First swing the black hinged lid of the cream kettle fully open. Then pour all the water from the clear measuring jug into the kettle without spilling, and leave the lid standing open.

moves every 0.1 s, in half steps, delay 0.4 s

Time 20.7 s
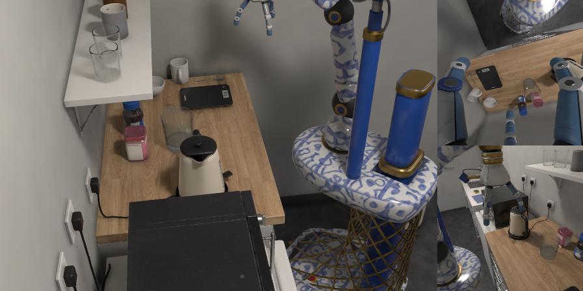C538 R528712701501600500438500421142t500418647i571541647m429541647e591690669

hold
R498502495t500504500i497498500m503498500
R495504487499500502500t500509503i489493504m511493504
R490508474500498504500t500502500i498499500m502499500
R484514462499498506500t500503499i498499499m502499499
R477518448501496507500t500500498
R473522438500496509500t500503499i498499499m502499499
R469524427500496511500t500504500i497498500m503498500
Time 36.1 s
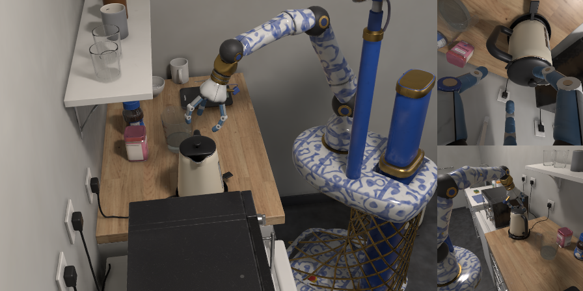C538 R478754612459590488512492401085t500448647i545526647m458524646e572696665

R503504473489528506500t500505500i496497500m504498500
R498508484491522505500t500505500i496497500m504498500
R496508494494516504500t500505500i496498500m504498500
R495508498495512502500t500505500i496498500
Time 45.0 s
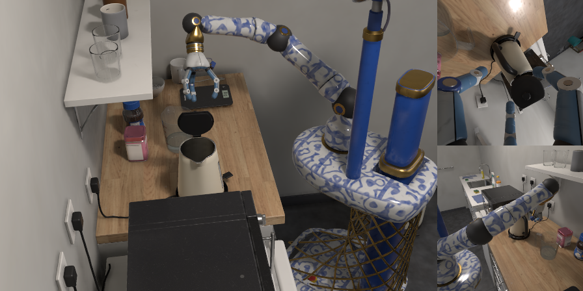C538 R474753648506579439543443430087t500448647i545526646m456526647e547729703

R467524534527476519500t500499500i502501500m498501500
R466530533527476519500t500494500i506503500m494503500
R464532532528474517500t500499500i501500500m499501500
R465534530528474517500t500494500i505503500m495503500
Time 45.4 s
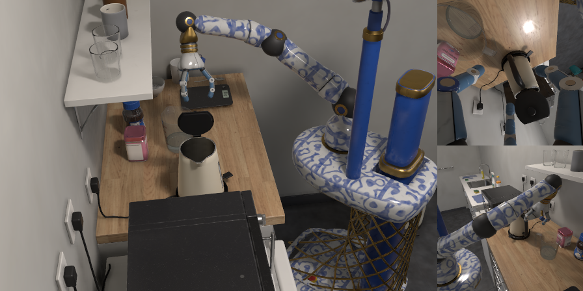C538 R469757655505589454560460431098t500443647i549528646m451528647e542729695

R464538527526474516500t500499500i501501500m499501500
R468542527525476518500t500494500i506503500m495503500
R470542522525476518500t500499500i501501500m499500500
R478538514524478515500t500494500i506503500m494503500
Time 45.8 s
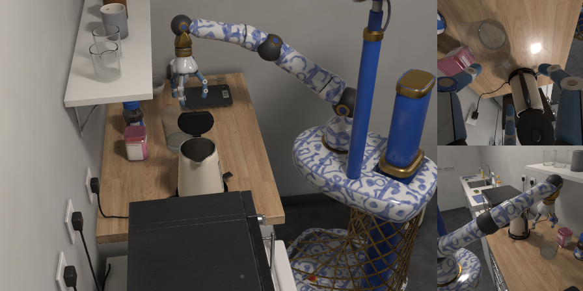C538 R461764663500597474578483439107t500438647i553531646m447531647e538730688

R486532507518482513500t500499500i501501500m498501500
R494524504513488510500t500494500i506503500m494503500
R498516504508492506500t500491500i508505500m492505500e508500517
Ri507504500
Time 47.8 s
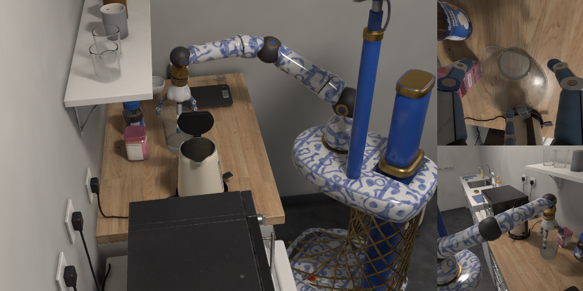C538 R451790669487599499592512464137t500424647i566539647m434538647e537735693

Ri497498500m503499500
R500502500t500503500i497498500m503499500
Rt500503500i497498500m503499500
Rt500503500i496498500m503498500
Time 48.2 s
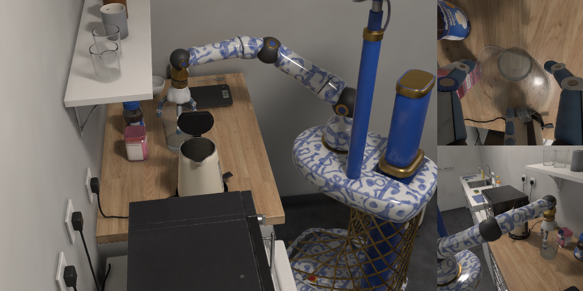C538 R451792669487599499592512464128t500427647i561536647m438536647e537735693

Rt500503500i496498500
Rt500503500i501500500m503498500
Rt500498500i501500500
Rm503498500
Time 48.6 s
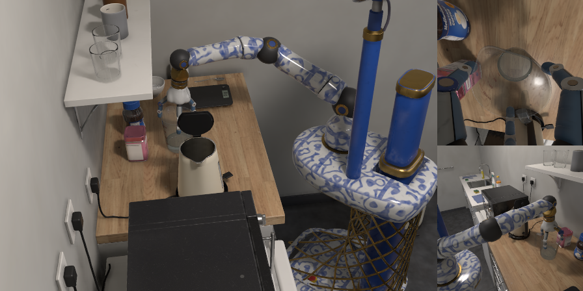C538 R451792669487599499592512464119t500432647i557533647m442534647e537736694

Rm503498500
hold
Rt500504500i497498500
Rt500511500i489494501m510495500
Rt500517501i481489501m517490500
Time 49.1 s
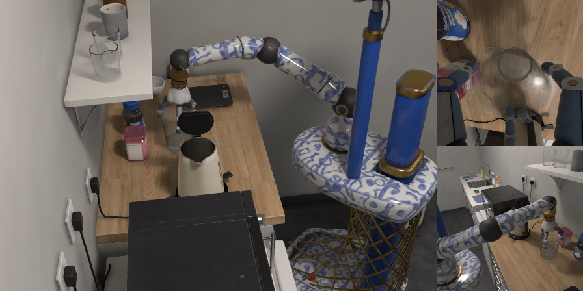C538 R451792669487599499592512464117t500431647i558533647m444532647e537736694

Rt500517501i479488501m521488500
Rt500514501
Rm521488500
R504494500i479488500
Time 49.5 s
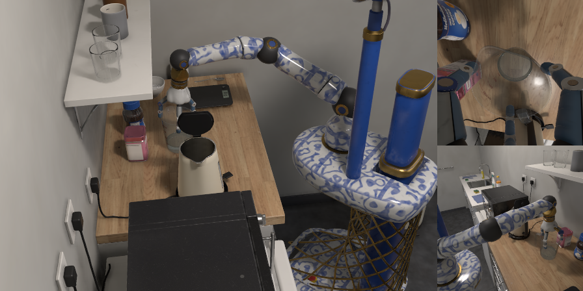C538 R451792669487599499592512464114t500433647i556532647m445531647e537736694

R509488500
R521480496
R535472491499502502500
R552466486500506500500e539464526
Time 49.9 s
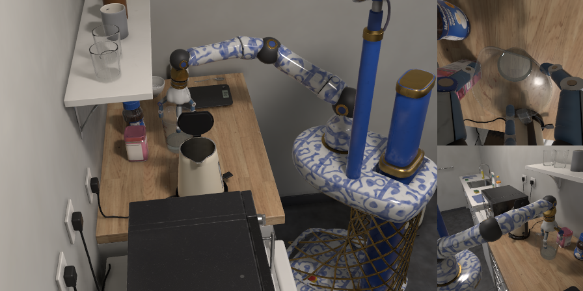C538 R451792669487599499592512464111t500435647i555532647m446531647e537736693

R566462479500512500500e546458525
R579460470500520500500
R590458461498526499500i479488500m522489500
R593452454499530497500
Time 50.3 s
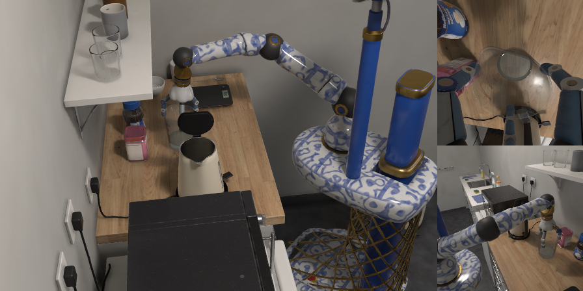C538 R455789669486599499592513463111t500436647i555533647m446531647e540732696

R591450449497532497500
R585446442495534498500e556444483
R582444440495538498500e554450478
R574442437492538499500i479489500m521489499
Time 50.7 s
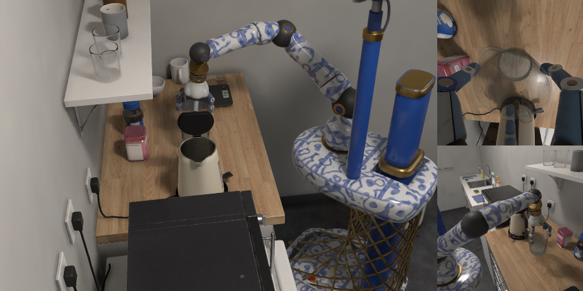C538 R470782663485599501587514452111t500436647i555533647m446532647e552721700

R568440432492538499500
R562438431489538500500
R554438430491538500500
R545438428490538502500
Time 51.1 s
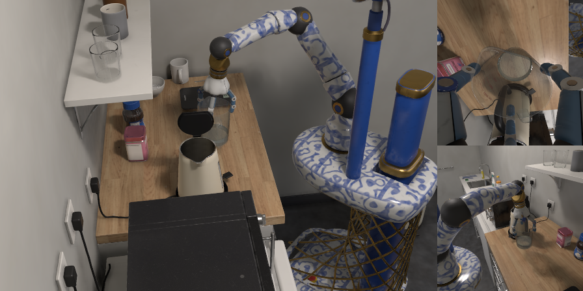C538 R488771652486599502572512432111t500436647i556533647m447532647e564708696

R540438426490538502500
R533440427489538504500
R526440428489538506500i479490500
R518440427489538506500
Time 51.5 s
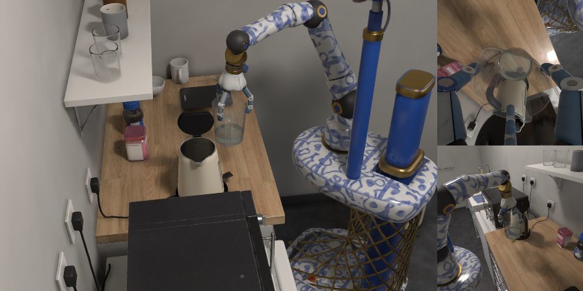C538 R501760638485599500551507414111t500436647i556533647m447532647e575699688

R511442426489538506500
R502444428490536508500i477490500m521490499
R494446430491536511500
R486450430491536511500
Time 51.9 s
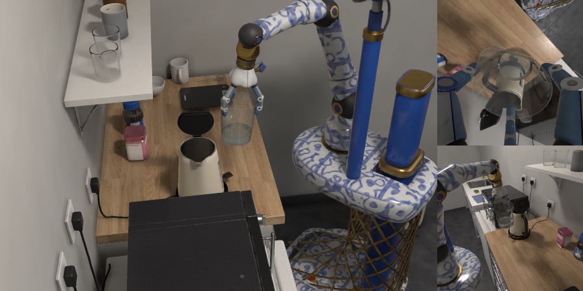C538 R508748623482598498525502403111t500436647i556533647m447532647e582693676

R478454433491536511500
R467460437490536513500
R460464438491534516500i479490501
R449472442492534518500
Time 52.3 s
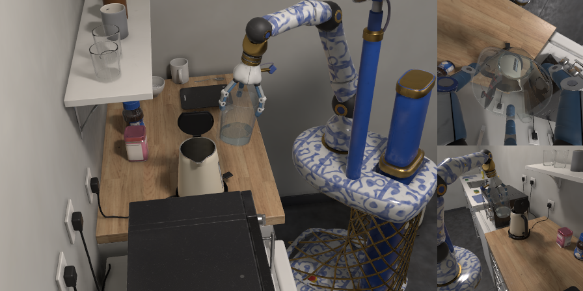C538 R509736608476597497498496400111t500436647i555534647m446532647e581692666

R440480449493534521500i477489500
R429492457492532523500
R420504464493532525500
R410520477495530526500
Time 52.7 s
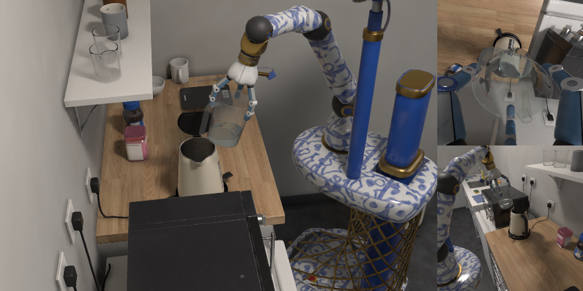C538 R502728594467595498472488405111t500437647i555534647m446532647e570696656

R403534487496526529500
R404548503496522529500i477490500m522490499
R411558513498518530500
R424564518498514530500e484504526
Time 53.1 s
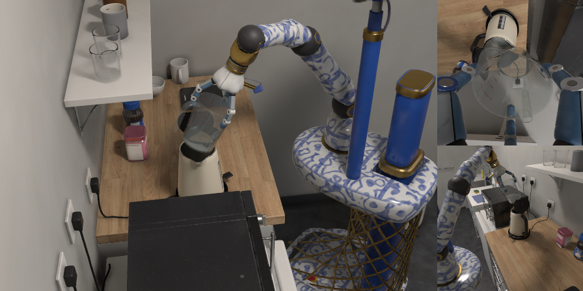C538 R487726585455589503452479415111t500437647i556534647m447533647e561704642

R438566520498510528500
R458562520499506526500i477491500
R473552516501502522500
R489538510501500518500
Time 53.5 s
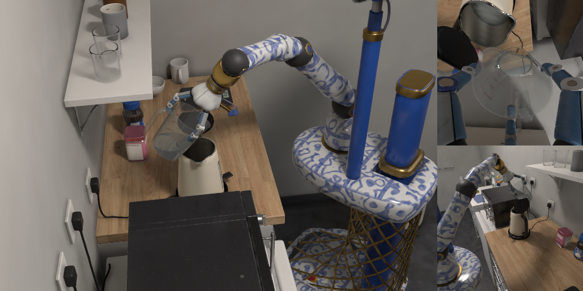C538 R467736584440579511443467425111t500437647i556534647m447533647e555709638

R497524507499498513500
R501512503499498506500
hold
hold
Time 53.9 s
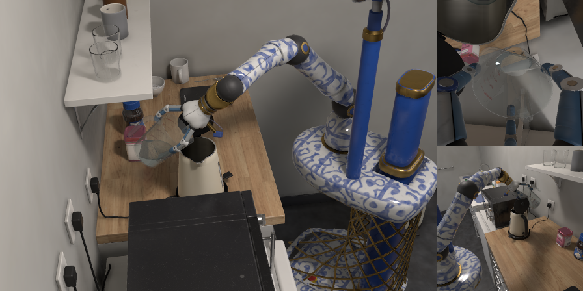C538 R457749588428568514445457428111t500437647i556534647m447533647e553709642

Ri477492500m523490499
hold
hold
R502496501501500503500
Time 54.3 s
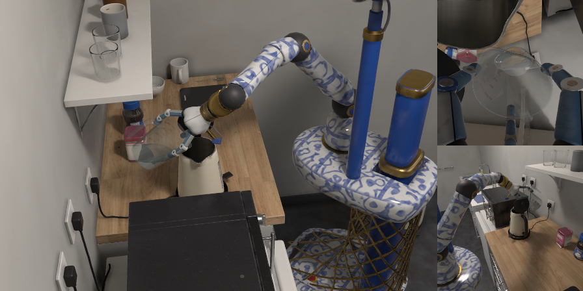C538 R456752588424564514448454428111t500437647i556534647m447533647e554708644

hold
R502494501
hold
hold
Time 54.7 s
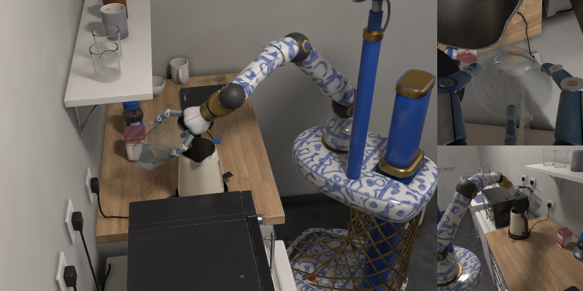C538 R456752588424564513448454428111t500437647i556534647m447533647e554708644

Rt500511501i476493500m522491499
R502498501498500504500
R504496502499500506500
R505494502500500511500
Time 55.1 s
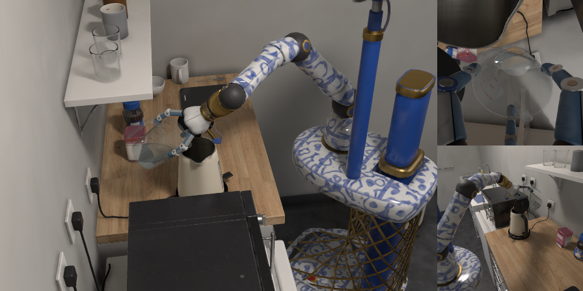C538 R456752588424564514448454428111t500437647i556534647m447533647e554707644

R509490500500502515500
R509492500501502518500
R509492500501500518500
R509492500500498515500
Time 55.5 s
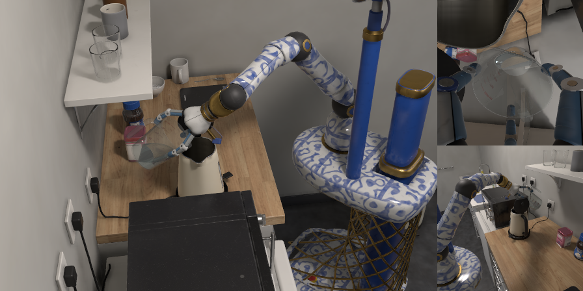C538 R456752589423562514449453428111t500437647i556534647m447533647e555707644

R508494501499500513500
R506494501500500511500
R504494500502500510500
R506494501502500510500
